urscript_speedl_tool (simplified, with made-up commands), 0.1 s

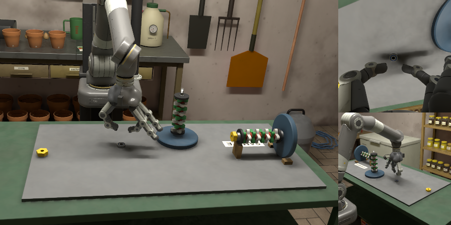R -105 635 1213, 0 100 1, 99 0 -15, 34, tips 0 -30 158, 30 125 157, 0 28 160, -30 121 160. Base. Camera 713, 4 41 91, 100 -9 0

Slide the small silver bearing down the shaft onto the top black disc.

speedl(in_tool([0.001, -0.013, 0.050, 0.00, 0.00, 0.00]), a=5)
rq_move(197)
set_thumb([0.000, 0.000, 0.000])
set_index([0.000, 0.000, 0.000])
set_middle([0.000, 0.000, 0.000])
set_ring([0.000, 0.029, -0.017])
set_base([0.000, 0.000, 0.00])
